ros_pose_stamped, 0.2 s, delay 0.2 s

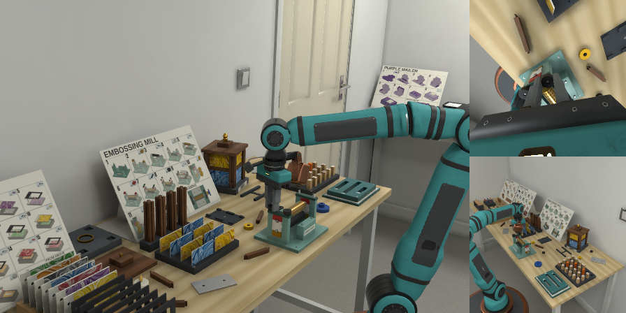R 426 119 122, 0 0 -100, 86 -52 0, 23. Base. Camera -58 1508 756, 38 -87 -31, -91 -41 2
pose: {position: {x: 0.4265, y: 0.1194, z: 0.1224}, orientation: {x: 0.871, y: 0.491, z: 0.002, w: 0.001}}
gripper: {position: 0.0228}
base: {forward: 0.0000, left: 0.0000, turn_left: 0.000}

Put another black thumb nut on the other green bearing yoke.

pose: {position: {x: 0.4278, y: 0.1168, z: 0.1280}, orientation: {x: 0.874, y: 0.487, z: 0.001, w: 0.001}}
gripper: {position: 0.0338}
